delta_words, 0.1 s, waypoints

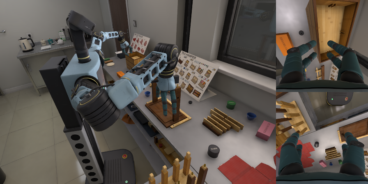R 83 413 538, 0 100 0, -13 0 99, 112, tips 19 -66 131, 19 66 131, -19 66 131, -19 -66 131. L -141 535 1590, 34 93 15, 84 -37 40, 27, tips 19 21 131, 19 -22 131, -19 -22 131, -19 22 131. Base. Camera 753, -5 54 84, 100 9 0

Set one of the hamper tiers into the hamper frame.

R near 1t500500500i500500500m500500500r500500500 L left 2 down 10 away 10 tipaway 1 ccw 3 tipright 1 open 3t500501500i500499501m500498500r500502500 B500500500
